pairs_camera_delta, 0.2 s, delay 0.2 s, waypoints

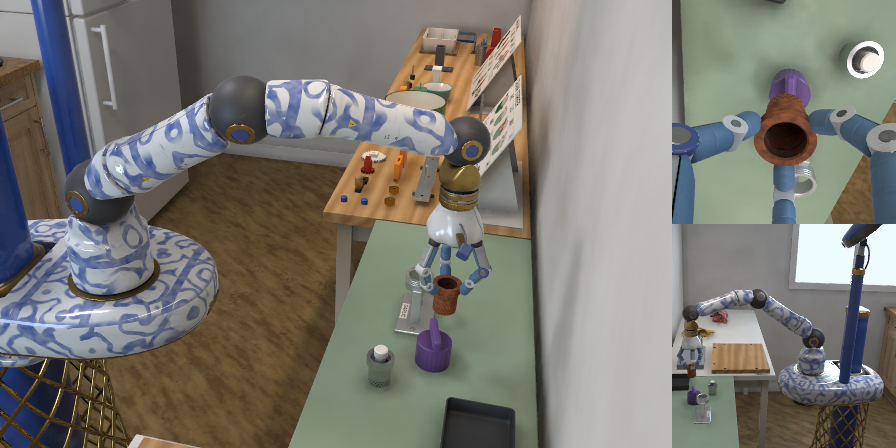R 187 97 1097, -1 87 49, -86 -26 44, 42, tips 0 -28 146, 26 14 145, -25 15 146. Camera 808, 2 -87 -49

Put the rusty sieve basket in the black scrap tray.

position x=+13 y=+66 z=-73 rotation rx=-0.6 ry=+7.8 rz=+4.6 grip=-14 thumb thumb_x=+0 thumb_y=+14 thumb_z=-5 index index_x=-18 index_y=-11 index_z=-8 middle middle_x=+19 middle_y=-11 middle_z=-8
